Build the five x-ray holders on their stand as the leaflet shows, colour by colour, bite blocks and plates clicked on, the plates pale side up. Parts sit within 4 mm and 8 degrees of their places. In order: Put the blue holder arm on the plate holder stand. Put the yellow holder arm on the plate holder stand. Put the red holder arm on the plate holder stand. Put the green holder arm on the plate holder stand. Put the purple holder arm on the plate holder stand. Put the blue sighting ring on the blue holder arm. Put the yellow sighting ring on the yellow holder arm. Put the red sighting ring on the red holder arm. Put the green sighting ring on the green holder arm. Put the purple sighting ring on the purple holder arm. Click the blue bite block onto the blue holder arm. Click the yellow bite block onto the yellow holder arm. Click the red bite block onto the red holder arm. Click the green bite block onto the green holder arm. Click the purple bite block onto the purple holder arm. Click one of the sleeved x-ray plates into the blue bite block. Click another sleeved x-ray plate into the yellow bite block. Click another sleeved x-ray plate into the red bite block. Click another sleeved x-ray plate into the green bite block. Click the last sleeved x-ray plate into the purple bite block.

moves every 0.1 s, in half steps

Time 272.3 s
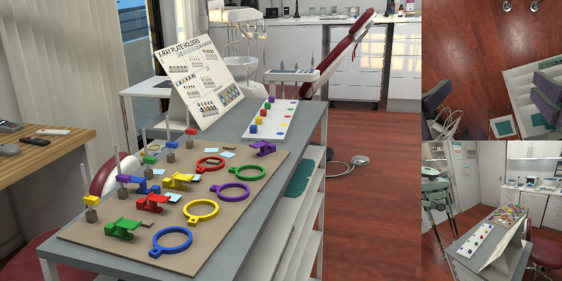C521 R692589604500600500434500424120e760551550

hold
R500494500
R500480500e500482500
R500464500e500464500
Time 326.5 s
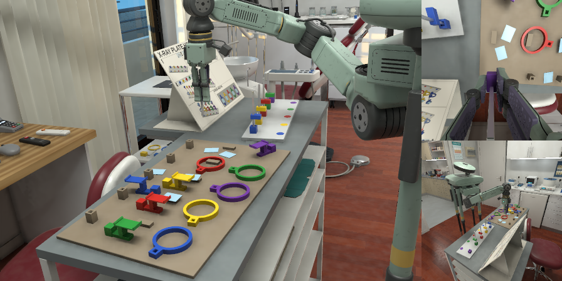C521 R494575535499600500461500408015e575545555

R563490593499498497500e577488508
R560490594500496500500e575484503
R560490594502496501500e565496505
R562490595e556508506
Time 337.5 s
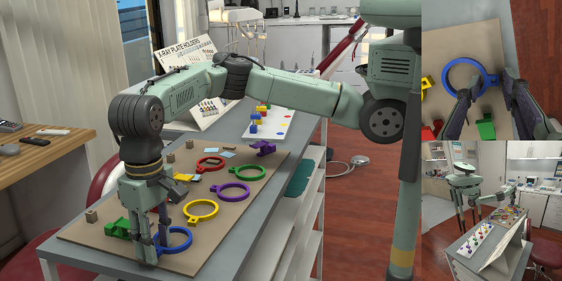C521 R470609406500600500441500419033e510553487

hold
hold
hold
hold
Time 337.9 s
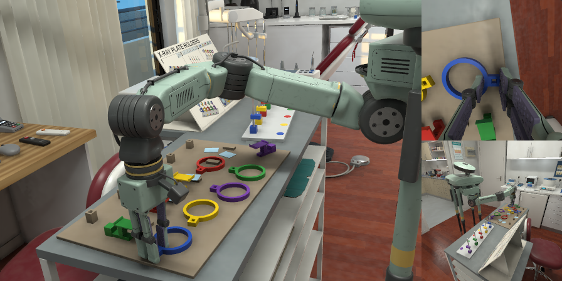C521 R470610406500600500441500419025e510553487

R500500500500500500491
hold
hold
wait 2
R505478513
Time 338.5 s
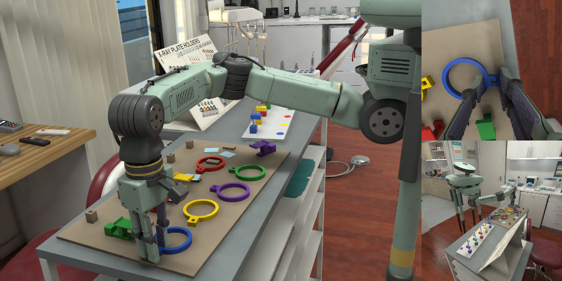C521 R470609406500600500441500419025e510553487

R512458529500502500500
R524450558499506502500
R533458581500508500500e532468578
R540466597501514498500e542470591
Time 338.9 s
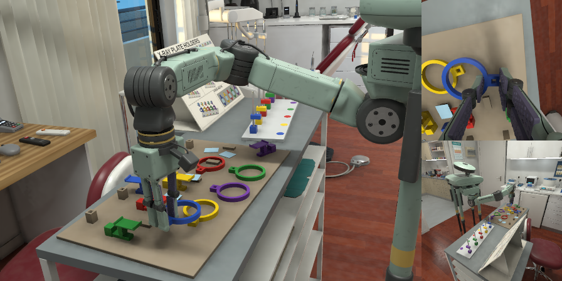C521 R475600420499600500437499422025e514547498

R543470600501518498500e548474592
R545474601501524498500e552484593
R545474601501528498500e548508592
R543474600501530498500e551514586
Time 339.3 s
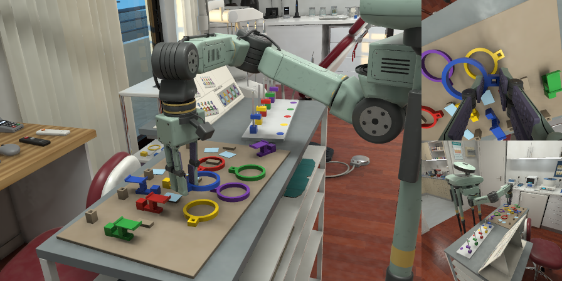C521 R484594441499600499424498435025e525545519

R542474602501530498500e561502582
R544474603501532498500e572492578
R544474603501532498500e580490574
R542476602501530498500e583492567
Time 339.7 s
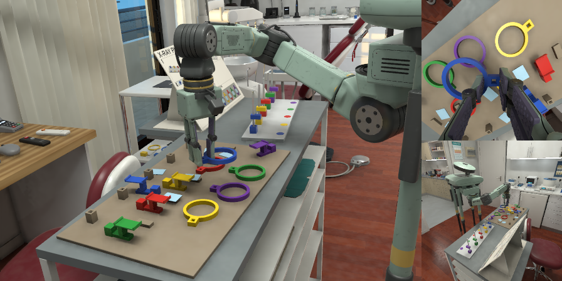C521 R493589462498600499412498453025e539544536

R543474600501530498500e587494562
R544474603501532498500e591498557
R544472603501532498500e593500552
R542474602501530498500e598496545
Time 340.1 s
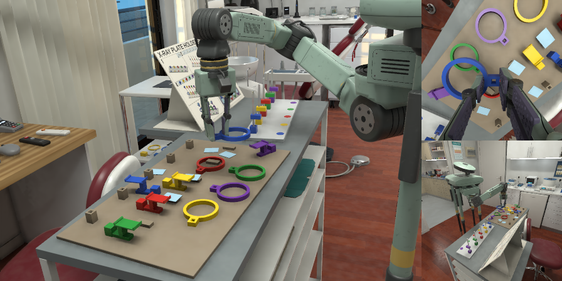C521 R502583483498600500403498474025e558544548

R544474603501532498500e605486535
R544474603501532498500e603490528
R544472603500532500500e597500523
R543474600500530500500e587508519
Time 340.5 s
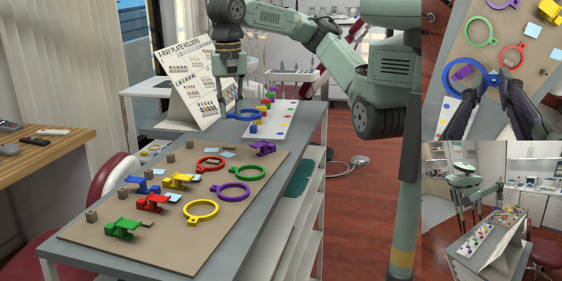C521 R511577505498600499400498497025e579543555

R542474602501530498500e583506513
R544474603501530498500e579504507
R544474603501530498500
R543474605500528500500e578494496
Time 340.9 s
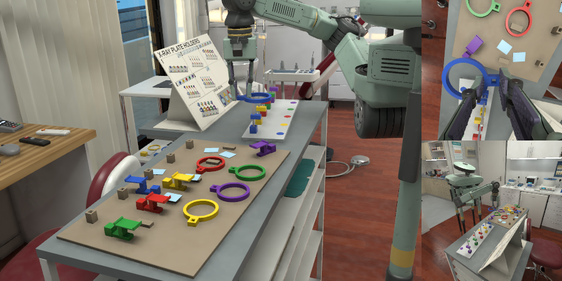C521 R520572526499600499402499518025e596545558

R543474605502524501500e571490491
R542476598503516499500e565482484
R540478597503510499500e560478480
R532492578500506500500e542490487
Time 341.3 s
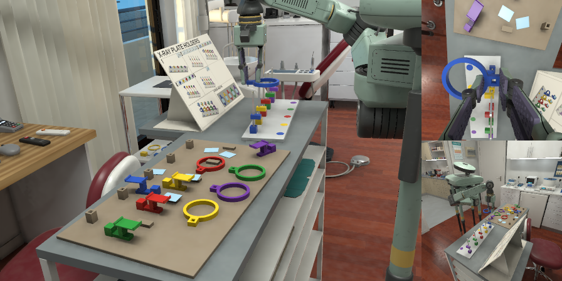C521 R528567547498600500404499529025e611541555

R523504553
R510508528
R502504510503500499500
hold
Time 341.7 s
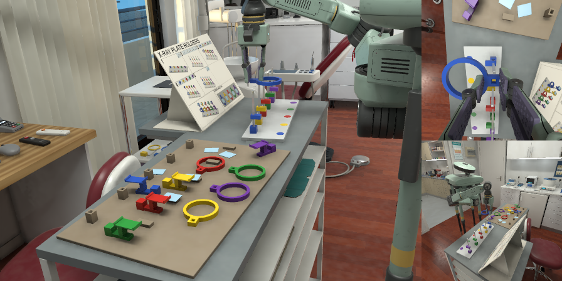C521 R530569552499600500404499530025e614543555

hold
R498518499
R497534497499500502500
R498536499
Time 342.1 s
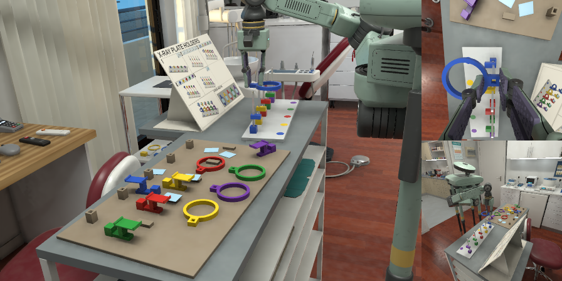C521 R530573552498600500404498530025e615544555

R498528499
R500524500
R500530500
R500542500
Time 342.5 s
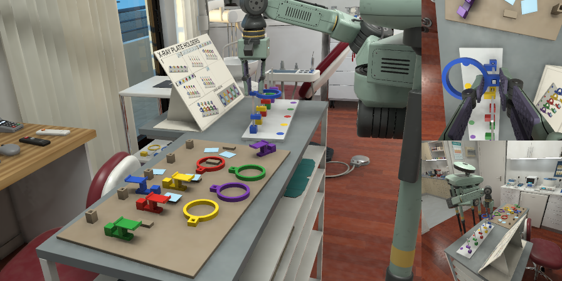C521 R530579552498600500405498530025e616548556

R500552500e509518504
R498556499e514504497
R500556500e518494492
R500546500e513498495
